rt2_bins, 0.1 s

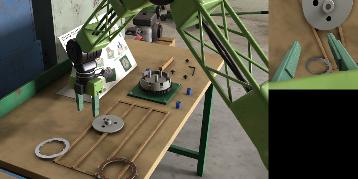R 928 109 75, 1 0 -100, -94 -33 -1, 60. Base. Camera -67 646 765, 71 -53 -47, -60 -80 1

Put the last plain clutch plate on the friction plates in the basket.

0 124 146 125 129 129 145 108 128 128 128
